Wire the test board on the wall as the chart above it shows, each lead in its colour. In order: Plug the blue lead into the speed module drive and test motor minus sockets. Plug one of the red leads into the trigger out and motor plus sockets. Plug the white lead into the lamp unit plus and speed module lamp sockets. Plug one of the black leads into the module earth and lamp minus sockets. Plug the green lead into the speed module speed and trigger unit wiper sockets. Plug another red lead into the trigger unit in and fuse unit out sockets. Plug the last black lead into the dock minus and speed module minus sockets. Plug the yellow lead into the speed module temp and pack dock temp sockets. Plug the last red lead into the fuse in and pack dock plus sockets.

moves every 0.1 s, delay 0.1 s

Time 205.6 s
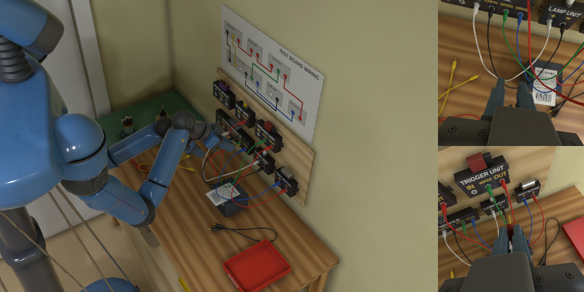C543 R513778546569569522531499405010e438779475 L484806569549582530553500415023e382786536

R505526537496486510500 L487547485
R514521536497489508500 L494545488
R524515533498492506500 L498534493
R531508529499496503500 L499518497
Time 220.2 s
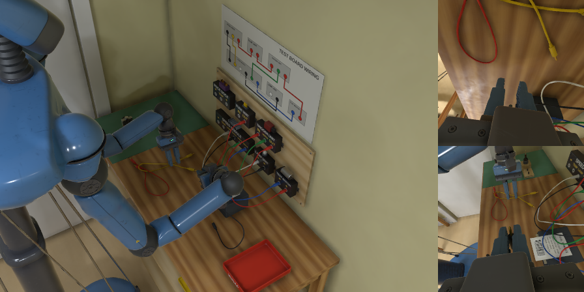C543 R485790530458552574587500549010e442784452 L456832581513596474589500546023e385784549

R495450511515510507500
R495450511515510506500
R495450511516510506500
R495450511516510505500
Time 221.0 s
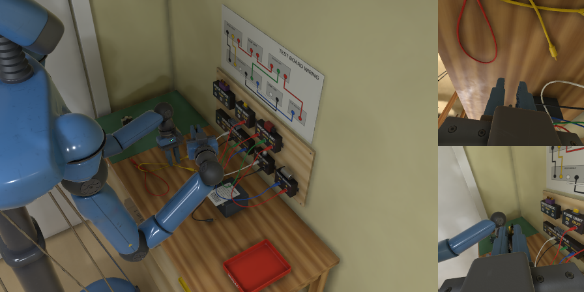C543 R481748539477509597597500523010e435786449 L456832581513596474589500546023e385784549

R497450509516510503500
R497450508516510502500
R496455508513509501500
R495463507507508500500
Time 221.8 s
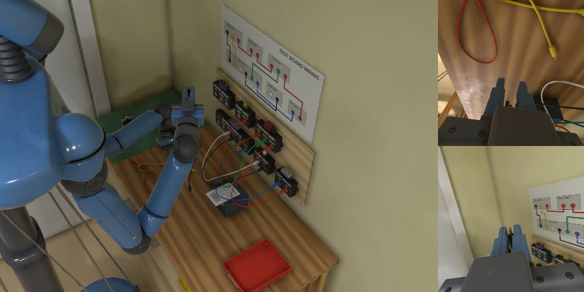C543 R477713546502480598600500498010e437785455 L456832581513596474589500546023e385784549

R498510501481500500500 L502500488488499493500
R497510501481500500500 L502500486485499492500
R497509501481500500500 L502499485484498491500
R497509501481500500500 L503499485484498491500
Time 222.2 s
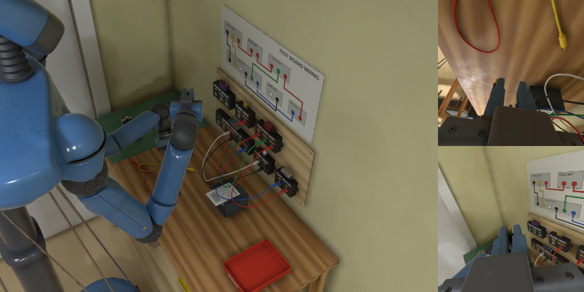C543 R477717547502508600600500498010e445781463 L457832577521590462588500547023e383784549

R497509500482500500500 L503499485484498491500
R497511500484500500500 L503499486484498490500
R498512500488500500500 L502499485484499490500
R499513500494500500500 L502498485484499490500
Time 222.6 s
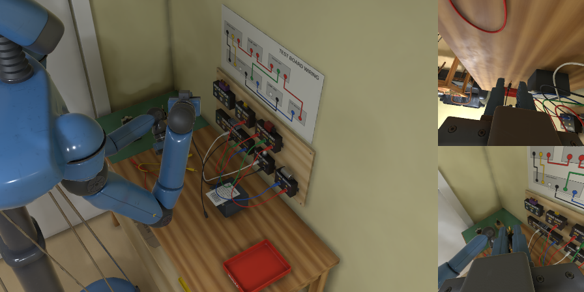C543 R475722547503537593600500497010e453775472 L459832570535572440587500550023e381784550

R499512500 L502498487485498491500
R500510499 L501498489488498493500
R500506499500500500500 L501498493493499495500
L501499497497500498500
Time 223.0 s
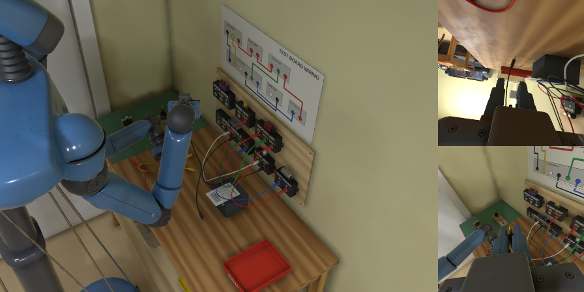C543 R475727547502542591600500497010e451776472 L459832565544553428585500552023e379785550

hold
R500500500
R500500500 L499500500
hold
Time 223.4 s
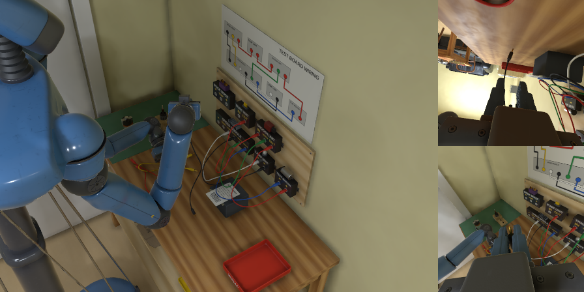C543 R475728547502542591600500497010e450776471 L460831563545549425585500552023e380784551

hold
L499500499
hold
hold
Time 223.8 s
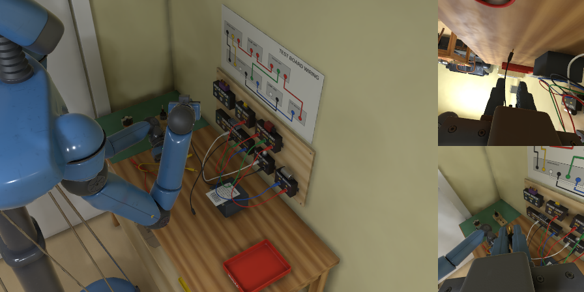C543 R475728547502542591600500497010e450776471 L459831563545549425585500552023e379785550

hold
L502508491498496499515
L505517481496492497500
L508524472495489496500
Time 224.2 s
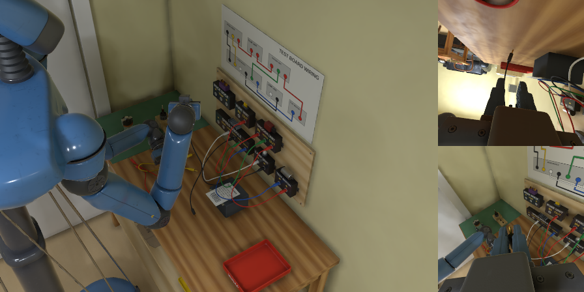C543 R475728547502542591600500497010e450776471 L460834561549547426583501555023e378785549

L511528467495487495500
L513529466495488495500
L515526469495490496500
L518519473497493497500
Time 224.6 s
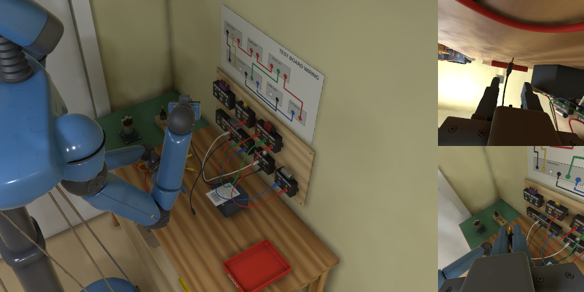C543 R475728547502542591600500497010e450776471 L464844548562538432574500567038e373787541

L519513477499496498500
L518508482
L515505485
L512503489
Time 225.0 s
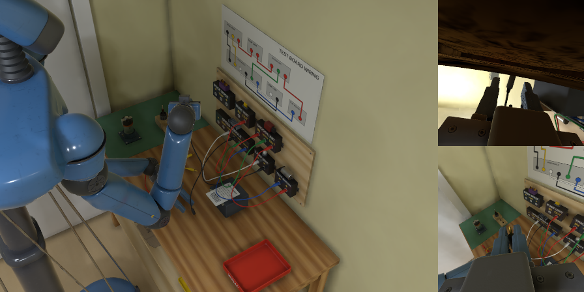C543 R475728547502542591600500497010e450776471 L472851537568535435569500572038e375787540

L508502493
L504501496
hold
hold
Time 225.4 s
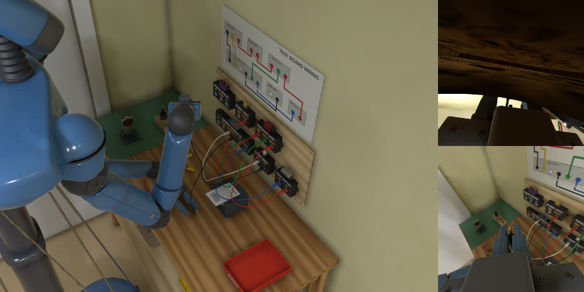C543 R475728547502542591600500497010e450776471 L475852534568535435569500572038e378786540

hold
hold
hold
L500499501
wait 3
L500500500500500500463
hold
hold
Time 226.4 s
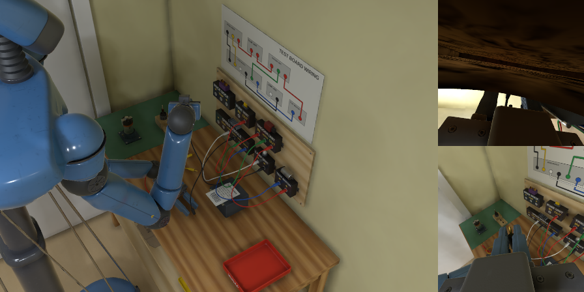C543 R475728547502542591600500497010e450776471 L476852535568535435569500572038e378786541

hold
hold
hold
hold
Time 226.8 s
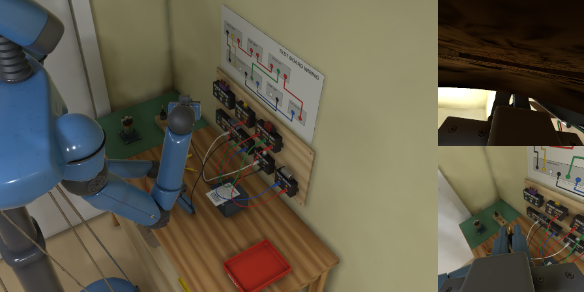C543 R475728547502542591600500497010e450776471 L476852535568534435569500572010e378786541

hold
R502506497498501500500 L500494499
R505518493495504500500 L500483499
R508530488491508501500 L500470500
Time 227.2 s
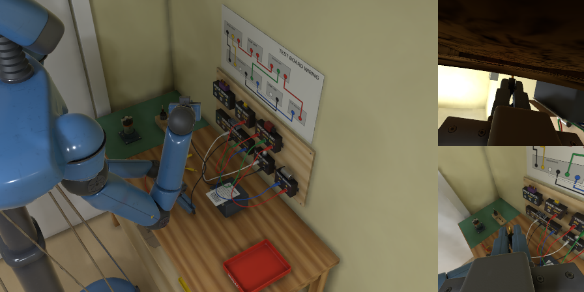C543 R476730546504544590600500496010e450776471 L476850534568535435569500572010e377787540

R511540483488510501500 L499459500500500500500
R512546481487511501500 L496456499502502502500
R513548480487512502500 L494460497504504505500
R513548480486513503500 L491471496507507507500
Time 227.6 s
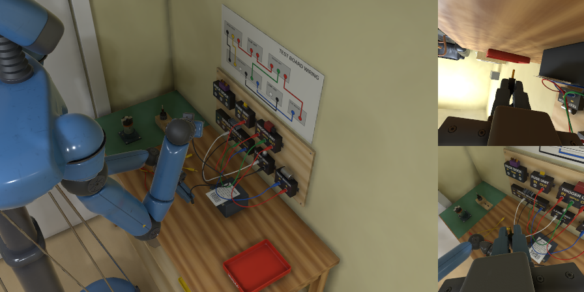C543 R480746540514557581599500483010e443781464 L475835534567537435570500572010e370788536

R513548481486513503500 L489485496509509508500
R513548481487512504500 L487496495510510509500
R513548480487512505500 L486501495511510510500
R512546479487512505500 L486503496512510510500
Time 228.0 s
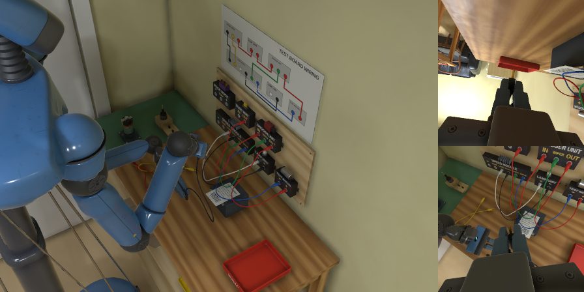C543 R486770530525575562593500463010e435785457 L469828532551555434579500561010e368788535

R511546479487512505500 L486503497513510509500
R511547480488512506500 L486503497513510508500
R511547480488512507500 L486503497513510508500
R510546480489512507500 L486503498513510508500
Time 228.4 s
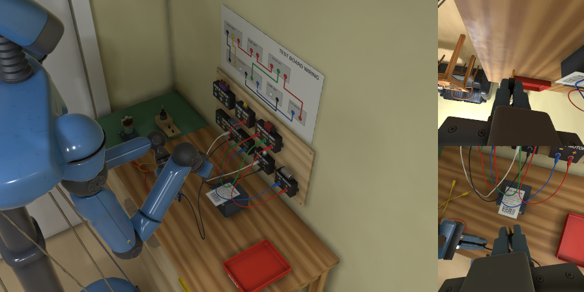C543 R491791521526587542584500446010e430787452 L463829531533573441587500549010e370788535

R510546480489512508500 L486502498513510507500
R510546479489512508500 L486502498514510506500
R509545480490512509500 L486502498514510506500
R509545480490512509500 L486502498514510505500
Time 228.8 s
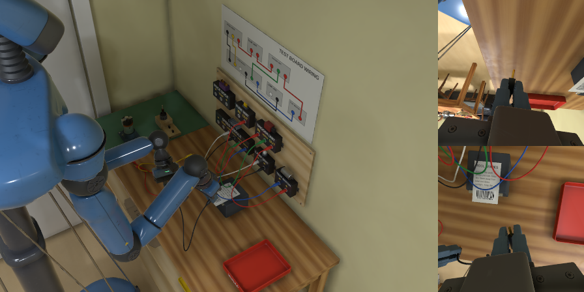C543 R496811512521595522573500432010e429787450 L457830531517587454594500535010e371788534

R509545480490512509500 L487502498514509505500
R509544481491512510500 L487502498515509505500
R508544483493511510500 L487501499515510504500
R506543485494509508500 L487501499515510503500
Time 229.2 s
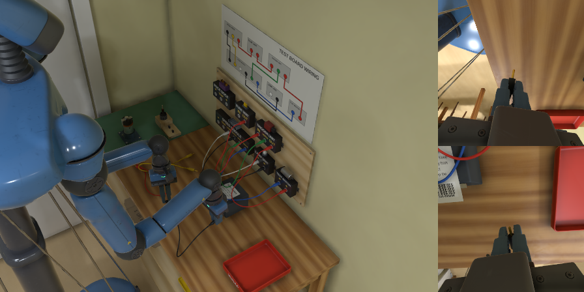C543 R499829505510599508561500421010e432786451 L452831530507595471597500523010e370788533

R504541489496506505500 L488501499515510502500
R502538493497504503500 L488500499515510502500
R501536497499502502500 L488500500515509502500
R501530500 L488500500515509501500
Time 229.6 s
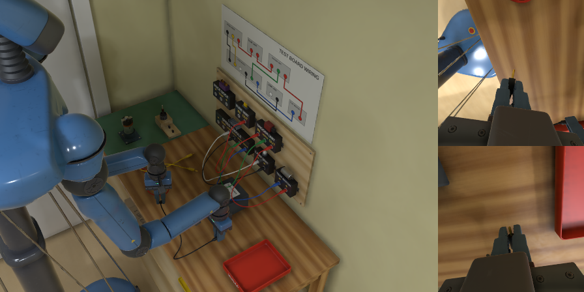C543 R501850499500600500552500415010e436786452 L446831530500600496600500506010e367788532

R500522500 L489500500515510500500
R499513500 L490500499513509500500
R499505500 L492500499511507500500
R500501500 L495500500507505500500
